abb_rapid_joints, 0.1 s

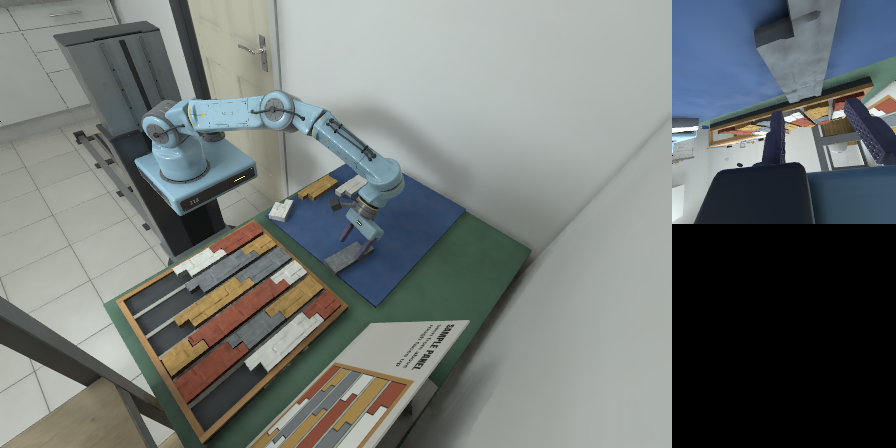R joints -32 69 -35 45 -32 102 -96, 702 131 70, -9 -58 -81, 98 -20 4, 60. Torso joints 497. Camera 1012 -289 700, -43 52 -74, 72 69 7
MoveAbsJ [-31.6,68.6,-35.0,45.5,-32.5,102.2,-96.0], vmax, fine, tool0;
g_MoveTo 60.2;
Set_torso [497.5];

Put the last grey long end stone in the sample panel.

MoveAbsJ [-31.1,72.5,-36.9,39.0,-37.5,113.4,-101.1], vmax, fine, tool0;
